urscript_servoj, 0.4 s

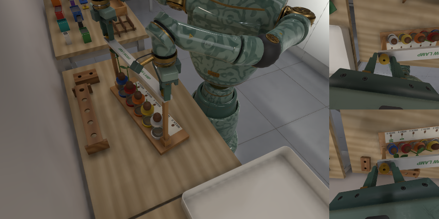R joints 137 79 -106 115 155 -134 103, 393 -402 321, 0 0 -100, 28 96 0, 37. L joints 108 -4 -75 53 138 -136 -113, 558 -27 321, 0 0 -100, -67 -74 0, 37. Torso joints 280. Base. Camera 984 238 821, -55 -35 -76, -52 85 -1
servoj([2.3903, 1.3848, -1.8461, 2.0024, 2.7014, -2.3407, 1.7921]) # right
rq_move(169) # right
servoj([1.8803, -0.0687, -1.3015, 0.9337, 2.4160, -2.3735, -1.9697]) # left
rq_move(169) # left
set_torso([0.280])
set_base([0.000, 0.000, 0.0000])

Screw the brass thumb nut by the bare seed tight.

servoj([2.2709, 1.3878, -1.7110, 1.9992, 2.7280, -2.3901, 1.0007]) # right
servoj([1.9793, -0.0479, -1.5033, 0.9378, 2.4972, -2.1846, -1.2034]) # left
